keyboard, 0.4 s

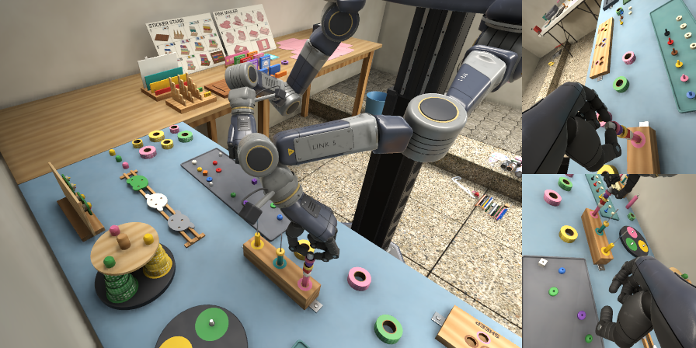R -28 501 676, 0 100 -3, 7 -3 -100, 10, tips 17 29 106, 18 66 108, 7 43 74, -10 40 66, -22 39 59. L 100 501 376, 3 100 -1, -93 3 37, 3, tips 18 -34 106, 18 -60 108, 6 -43 74, -10 -40 66, -21 -39 60. Base. Camera 1444, 0 62 79, 100 0 0

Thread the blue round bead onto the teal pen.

L> d1 f1 e18 x3 thumb 0 -1 -2 index 0 3 -2 middle 0 0 -3 ring 0 1 -2 little 1 0 -3
